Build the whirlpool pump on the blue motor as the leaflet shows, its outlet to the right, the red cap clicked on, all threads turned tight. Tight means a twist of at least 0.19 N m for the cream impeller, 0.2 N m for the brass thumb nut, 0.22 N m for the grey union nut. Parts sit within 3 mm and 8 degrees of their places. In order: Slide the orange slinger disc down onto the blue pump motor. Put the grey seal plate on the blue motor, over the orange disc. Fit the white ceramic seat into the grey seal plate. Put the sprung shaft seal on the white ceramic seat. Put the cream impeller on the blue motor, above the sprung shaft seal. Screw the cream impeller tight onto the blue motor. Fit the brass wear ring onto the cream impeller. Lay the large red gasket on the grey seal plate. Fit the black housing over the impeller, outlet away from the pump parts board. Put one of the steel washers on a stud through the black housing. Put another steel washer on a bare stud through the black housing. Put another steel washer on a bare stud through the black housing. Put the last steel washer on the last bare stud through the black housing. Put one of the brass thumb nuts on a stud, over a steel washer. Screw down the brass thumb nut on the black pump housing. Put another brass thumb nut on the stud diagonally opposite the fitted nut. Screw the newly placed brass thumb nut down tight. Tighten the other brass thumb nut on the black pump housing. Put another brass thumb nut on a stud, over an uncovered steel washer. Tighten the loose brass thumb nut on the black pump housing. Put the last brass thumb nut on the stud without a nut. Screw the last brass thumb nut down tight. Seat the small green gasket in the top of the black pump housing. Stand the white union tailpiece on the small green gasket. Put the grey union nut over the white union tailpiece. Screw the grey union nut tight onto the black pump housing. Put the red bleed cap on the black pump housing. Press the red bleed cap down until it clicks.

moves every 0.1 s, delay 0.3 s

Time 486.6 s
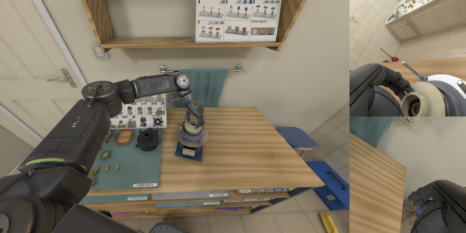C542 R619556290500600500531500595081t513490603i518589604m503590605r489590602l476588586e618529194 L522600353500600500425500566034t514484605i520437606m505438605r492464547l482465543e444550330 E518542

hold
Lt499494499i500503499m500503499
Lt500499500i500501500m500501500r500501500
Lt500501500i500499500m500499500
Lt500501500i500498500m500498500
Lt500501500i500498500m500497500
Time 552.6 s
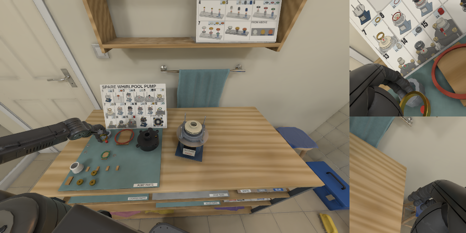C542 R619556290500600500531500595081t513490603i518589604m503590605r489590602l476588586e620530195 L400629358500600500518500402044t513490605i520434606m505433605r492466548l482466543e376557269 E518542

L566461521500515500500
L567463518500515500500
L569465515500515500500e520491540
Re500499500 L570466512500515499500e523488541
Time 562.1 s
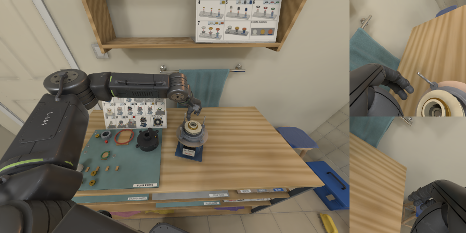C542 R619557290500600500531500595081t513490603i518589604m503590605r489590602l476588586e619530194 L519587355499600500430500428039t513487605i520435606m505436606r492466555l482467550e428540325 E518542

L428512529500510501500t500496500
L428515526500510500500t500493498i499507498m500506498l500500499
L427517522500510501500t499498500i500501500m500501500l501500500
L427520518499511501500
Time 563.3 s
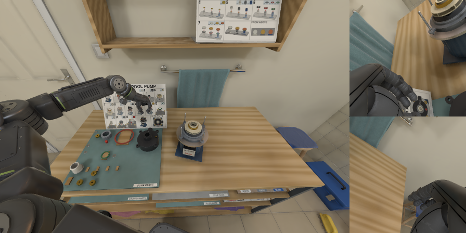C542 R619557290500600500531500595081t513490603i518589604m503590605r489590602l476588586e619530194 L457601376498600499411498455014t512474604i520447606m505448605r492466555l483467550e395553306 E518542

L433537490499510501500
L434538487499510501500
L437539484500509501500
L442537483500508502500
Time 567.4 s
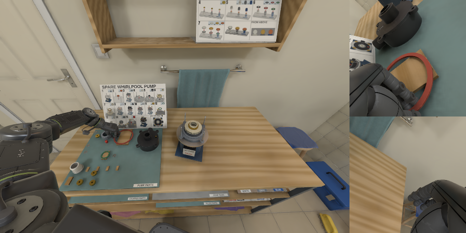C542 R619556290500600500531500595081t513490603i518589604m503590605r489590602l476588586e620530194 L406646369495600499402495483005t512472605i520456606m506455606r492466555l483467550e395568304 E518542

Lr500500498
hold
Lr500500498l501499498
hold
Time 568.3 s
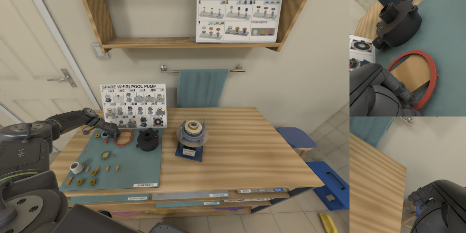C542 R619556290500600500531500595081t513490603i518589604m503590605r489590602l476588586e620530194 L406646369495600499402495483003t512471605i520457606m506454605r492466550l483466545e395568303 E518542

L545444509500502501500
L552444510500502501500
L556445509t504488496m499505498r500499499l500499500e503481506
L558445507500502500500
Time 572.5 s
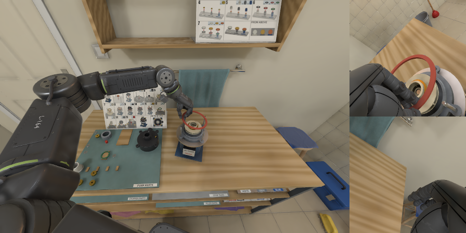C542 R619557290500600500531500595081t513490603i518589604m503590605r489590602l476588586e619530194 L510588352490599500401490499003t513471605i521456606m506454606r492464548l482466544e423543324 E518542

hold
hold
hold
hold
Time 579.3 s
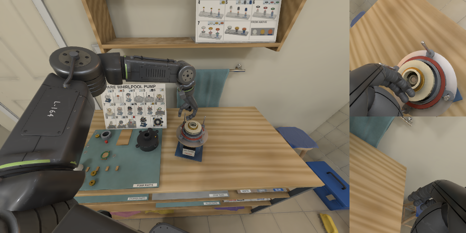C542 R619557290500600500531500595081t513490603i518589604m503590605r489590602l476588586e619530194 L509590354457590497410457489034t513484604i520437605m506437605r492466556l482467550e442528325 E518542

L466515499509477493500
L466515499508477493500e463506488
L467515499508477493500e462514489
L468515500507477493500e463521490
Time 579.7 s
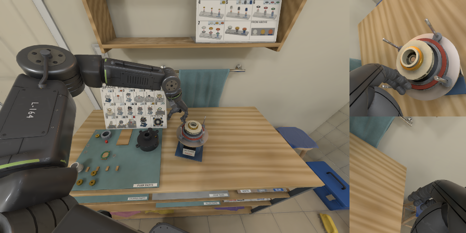C542 R619556290500600500531500595081t513490603i518589604m503590605r489590602l476588586e619530194 L500594355464593498413466465061t513498604i520424605m506424605r492466556l482467550e429526322 E518542

L469516501507477493500e464525490
L469516501507477492500
L469515501507477492500
L469515501506476493500
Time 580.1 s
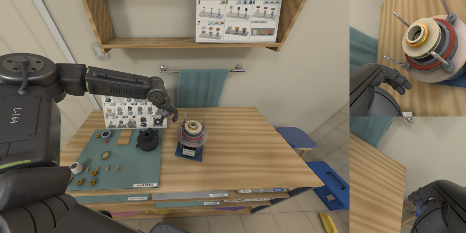C542 R619557290500600500531500595081t513490603i518589604m503590605r489590602l476588586e619530194 L490599355472596498422476442062t513498604i520424605m506424605r492466556l482467550e418529318 E518542

L470515502505476493500
L471516502505476493500
L471516503504476493500e478523487
L470516503504476493500
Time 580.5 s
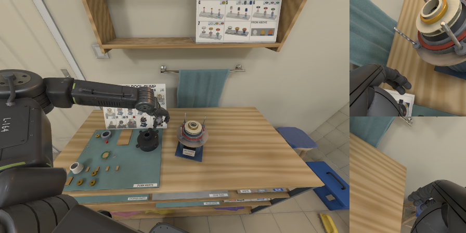C542 R619557290500600500531500595081t513490603i518589604m503590605r489590602l476588586e619530194 L481604356480598499438487423062t513498604i520424605m506424605r492466556l482467550e408536314 E518542

L470516503503476493500
L471515503503476493500
L472515503503477493500
L474514503502478493500
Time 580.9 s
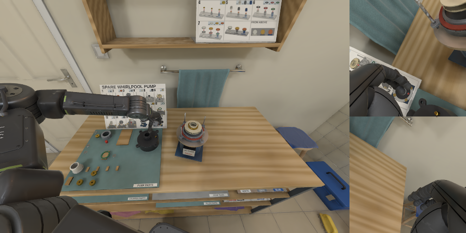C542 R619557290500600500531500595081t513490603i518589604m503590605r489590602l476588586e619530194 L473609357489599499459494409062t513498604i520424605m506424605r492466556l482467550e400543310 E518542

L476514503502480494500
L481517502501485496500
L486520501501489497500
L492517500
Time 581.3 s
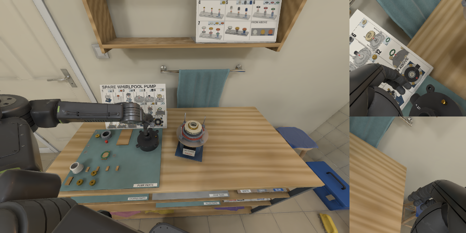C542 R619557290500600500531500595081t513490603i518589604m503590605r489590602l476588586e619530195 L465614358496600499482499402062t513498604i520424605m506424605r492466556l482467550e395548306 E518542

hold
hold
hold
hold
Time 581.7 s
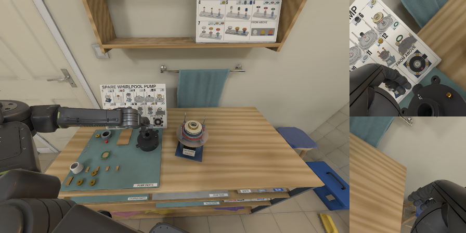C542 R619557290500600500531500595081t513490603i518589604m503590605r489590602l476588586e620530195 L461620359500600500494500400062t513498604i520424605m506424605r492466556l482467550e394550305 E518542

hold
hold
L500499499
L501499499
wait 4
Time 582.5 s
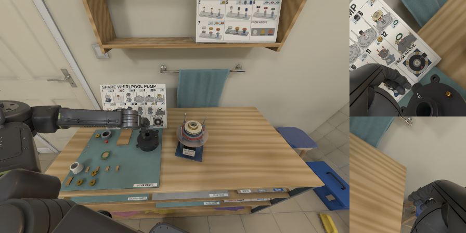C542 R619557290500600500531500595081t513490603i518589604m503590605r489590602l476588586e619530195 L461620359500600500494500400062t513498604i520424605m506424605r492466556l482467550e394551305 E518542

L499509501
L499519503
L498528504
L498531504
L498527502
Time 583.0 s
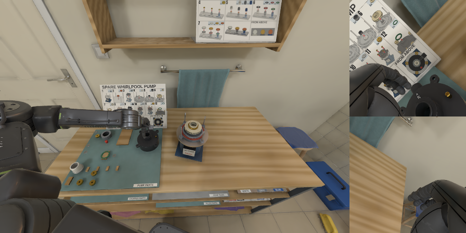C542 R619557290500600500531500595081t513490603i518589604m503590605r489590602l476588586e619530195 L461621359500600500494500400062t513498604i520424605m506424605r492466556l482467550e394551305 E518542

L499522500
hold
L499507499
hold
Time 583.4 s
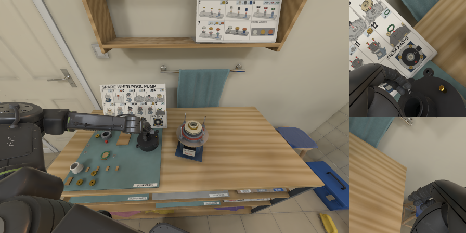C542 R619557290500600500531500595081t513490603i518589604m503590605r489590602l476588586e619530194 L461630360500600500494500400062t513498604i520424605m506424605r492466556l482467550e396554307 E518542

hold
hold
hold
Lt500493500i500505500m499505500
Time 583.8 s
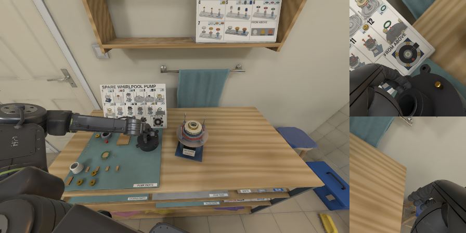C542 R619557290500600500531500595081t513490603i518589604m503590605r489590602l476588586e619530194 L460633360500600500494500400062t513498604i520424605m506424605r492466556l482467550e397555308 E518542

hold
Li500505500m500505500
Lt500494500i500505500m500505500
Lt500495500i500505500m500505500
Lt500495500i500505500m500505500
Lt500501500i500505500m500505500
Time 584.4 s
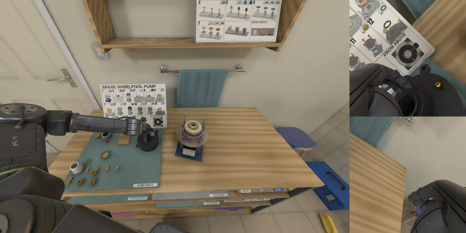C542 R619557290500600500531500595081t513490603i518589604m503590605r489590602l476588586e619530194 L460633360500600500494500400051t513492604i520428605m505428605r492466556l482467550e397555308 E518542

Lt500501500i500501500m501500500
Lt500493500i500503500m500502500r500500499
Lt501485498i500504499m500504499r500500497l500500498
Lt501481497i499507499m499507498
Ll501500498
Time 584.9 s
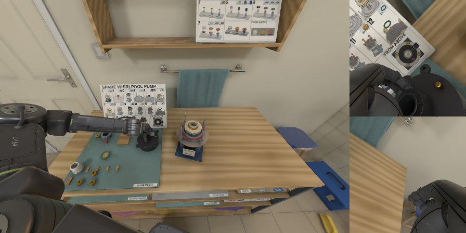C542 R619557290500600500531500595081t513490603i518589604m503590605r489590602l476588586e619530194 L460633360500600500494500400045t513491604i520434605m506433605r492466556l482467550e397555308 E518542

Lt501483497i499510499m500509498r500500498l501500498
Lr500500498
Lr500500498l500500498
Lr500500498l500500498
hold
Lr500500498l500499498
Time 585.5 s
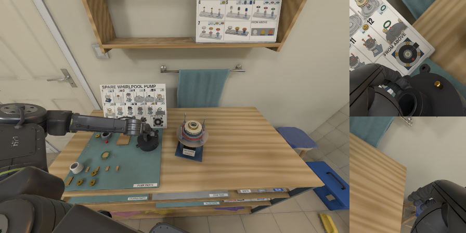C542 R619557290500600500531500595081t513490603i518589604m503590605r489590602l476588586e619530194 L460633360500600500494500400041t512487604i520434605m505434605r492466552l483467547e397555308 E518542

hold
L500492499
L500478499r500499498l500499499
L503460500500502500500
L506443500500506500500
L513436501500511500500
L519439501500517500500t502483497r499499499l500499500
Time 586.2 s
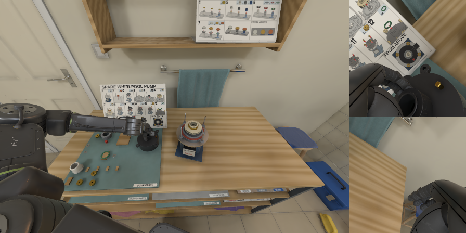C542 R619557290500600500531500595081t513490603i518589604m503590605r489590602l476588586e619530194 L460631360500600500494500400041t512487604i520434605m505434605r492466549l482466544e397555307 E518542

L525445502500523500500
L528450502500526500500
L530454502500527500500
L530456501500527499500e511482508
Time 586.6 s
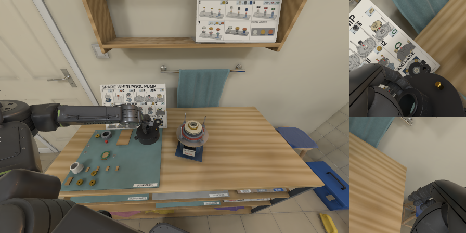C542 R619556290500600500531500595081t513490603i518589604m503590605r489590602l476588586e620530194 L463614361500600500485500401041t512487604i520434605m505434605r492465547l482466543e394550305 E518542

L530458500500527499500
L530460500500526499500
L530462499501526499500
L531465498501526500500
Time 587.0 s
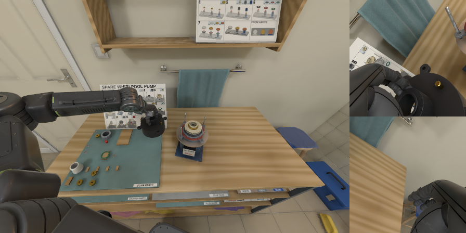C542 R619557290500600500531500595081t513490603i518589604m503590605r489590602l476588586e619530194 L472600361499600500459499409041t513488604i520434605m505434605r491464547l482465543e396545306 E518542

L531467498501527499500
L531468497500527500500
L531470496500527499500
L531472495500527500500
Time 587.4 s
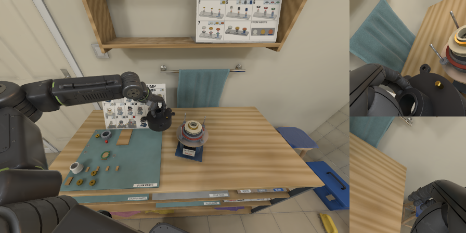C542 R619557290500600500531500595081t513490603i518589604m503590605r489590602l476588586e619530194 L482589361500600500435500424041t513488604i520434605m505434605r491464547l482465543e400540309 E518542

L531474495500527499500e524491515
L531476494500527499500e525492515
L531478493500526499500e527493515
L531480493500526500500e529496516
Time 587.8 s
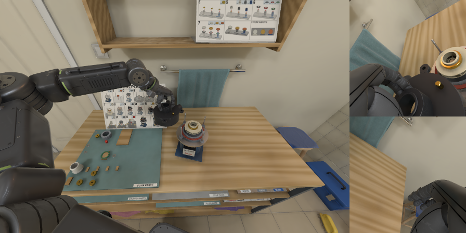C542 R619557290500600500531500595081t513490603i518589604m503590605r489590602l476588586e619530194 L491580361500600500416500445041t513488604i520434605m505434605r491464547l482465543e406537313 E518542

L531483492500526500500e531498516
L531484491500527500500e531499515
L531486490500527499500e533500515
L530488490500527499500e534501514
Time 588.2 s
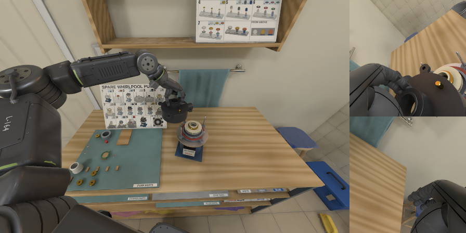C542 R619557290500600500531500595081t513490603i518589604m503590605r489590602l476588586e619530194 L501573359500600500404500471041t513488604i520434605m505434605r491464547l482465543e414535318 E518542

L530490489500526499500
L530492488500526499500
L528499488500525500500
L525509489500522500500
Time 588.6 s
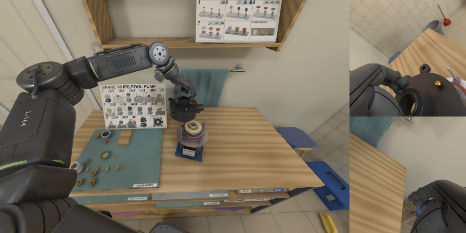C542 R619557290500600500531500595081t513490603i518589604m503590605r489590602l476588586e619530194 L511569357499600500400499499041t513488604i520434605m505434605r491464547l482465543e424535322 E518542

L518519491500517500500
L511527494
L504525497501505499500
L500517498e501508502
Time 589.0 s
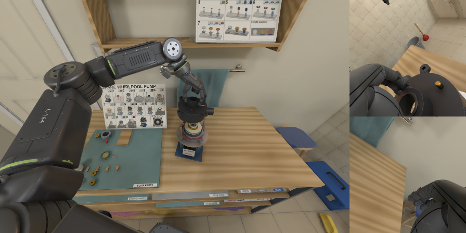C542 R619557290500600500531500595081t513490603i518589604m503590605r489590602l476588586e619530194 L520568353499600500403500526041t513488604i520434605m505434605r491464547l482465543e434536326 E518542

Le499501500
hold
hold
hold
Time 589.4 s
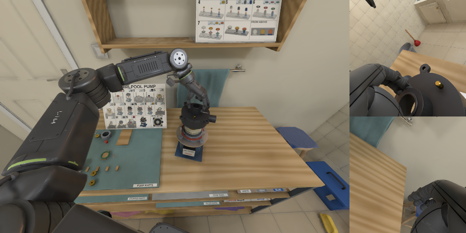C542 R619557290500600500531500595081t513490603i518589604m503590605r489590602l476588586e619530194 L523576352500600500406500535041t513488604i520434605m505434605r491464547l482465543e437541327 E518542

Lt500483497
hold
hold
L498498499
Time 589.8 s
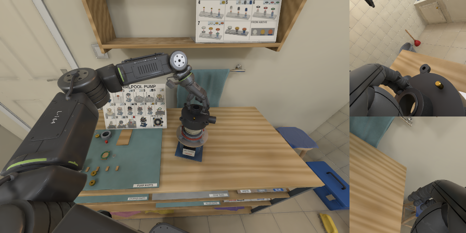C542 R619557290500600500531500595081t513490603i518589604m503590605r489590602l476588586e619530194 L523577352500600500406500535041t513488604i520434605m505434605r491464547l482465543e437540327 E518542

hold
hold
L498500499
L498502499
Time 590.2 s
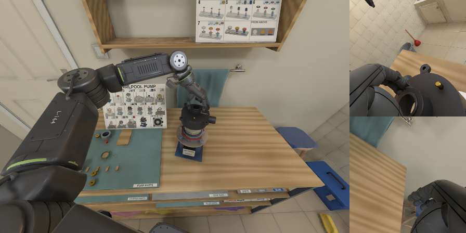C542 R619557290500600500531500595081t513490603i518589604m503590605r489590602l476588586e619530194 L523577352500600500406500535041t512487604i520434605m505434605r491464547l482465543e437540327 E518542

L498504499
L499505500499500500500
L499506500
L499506500
L499506499
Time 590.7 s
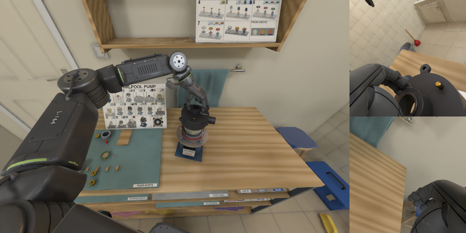C542 R619557290500600500531500595081t513490603i518589604m503590605r489590602l476588586e619530194 L522578352500600500406500535041t512487604i520434605m505434605r491464547l482465543e436541327 E518542

L498506499
L498506499
L498507499
L499507499
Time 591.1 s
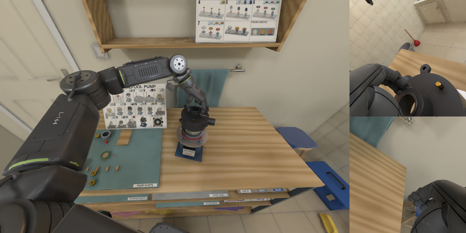C542 R619557290500600500531500595081t513490603i518589604m503590605r489590602l476588586e619530194 L522580353500600499406500535041t512487604i520434605m505434605r491464547l482465543e437542328 E518542

L499507499
L499506499
L499506499
L499506499
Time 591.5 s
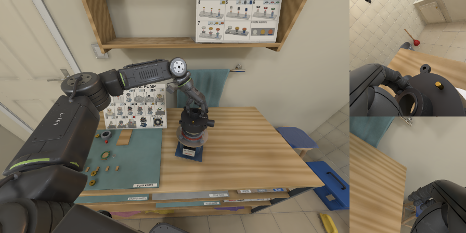C542 R619557290500600500531500595081t513490603i518589604m503590605r489590602l476588586e619530194 L522583353500600499406500535041t512487604i520434605m505434605r491464547l482465543e437543328 E518542

L499506499
L498506499
L498506499
L498506499
